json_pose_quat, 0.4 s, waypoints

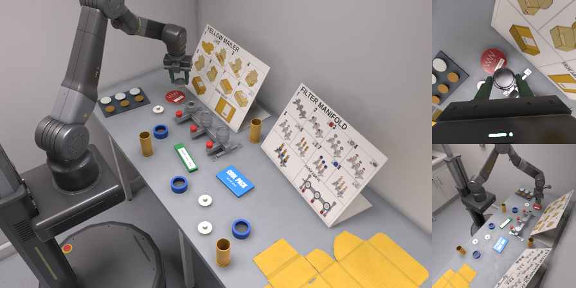R 607 221 125, 6 7 -100, 72 -70 0, 51. Base. Camera -38 -951 1087, 41 57 -71, 82 -58 0
{"arm": {"position": [0.607, 0.221, 0.125], "rotation": [0.018, -0.920, -0.389, -0.042], "gripper": 0.051}, "base": [0.000, 0.000, 0.000]}

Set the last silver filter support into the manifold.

{"arm": {"position": [0.594, 0.129, 0.138], "rotation": [0.016, -0.920, -0.389, -0.040], "gripper": 0.046}}
